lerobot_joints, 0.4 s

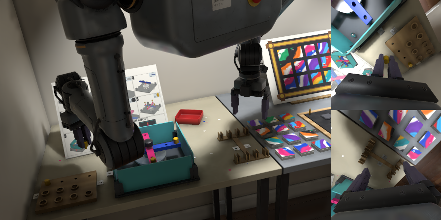R joints 56 78 -120 139 -42 -49 21, 124 -300 130, 0 0 -100, -94 -33 0, 94. L joints -4 -1 -5 107 -4 -103 21, 403 204 120, 0 0 -100, -21 98 0, 16. Torso joints 586. Base. Camera -539 500 645, 75 -51 -42, -60 -79 -11
{"right_j1.pos": 55.6, "right_j2.pos": 77.9, "right_j3.pos": -120.4, "right_j4.pos": 139.4, "right_j5.pos": -41.6, "right_j6.pos": -49.2, "right_j7.pos": 21.2, "right_grip.pos": 100, "left_j1.pos": -4.2, "left_j2.pos": -0.8, "left_j3.pos": -4.7, "left_j4.pos": 106.5, "left_j5.pos": -4.3, "left_j6.pos": -102.6, "left_j7.pos": 20.9, "left_grip.pos": 18, "t1.pos": 586.5, "forward.pos": 0.0, "left.pos": 0.0, "turn_left.pos": 0.0}

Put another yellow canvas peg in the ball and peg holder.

{"right_j1.pos": 55.6, "right_j2.pos": 78.0, "right_j3.pos": -120.4, "right_j4.pos": 139.4, "right_j5.pos": -41.6, "right_j6.pos": -49.2, "right_j7.pos": 21.1, "right_grip.pos": 100, "left_j1.pos": -2.6, "left_j2.pos": -0.7, "left_j3.pos": 7.2, "left_j4.pos": 103.4, "left_j5.pos": -1.8, "left_j6.pos": -100.6, "left_j7.pos": 16.8, "left_grip.pos": 0, "t1.pos": 586.4, "forward.pos": 0.0, "left.pos": 0.0, "turn_left.pos": 0.0}
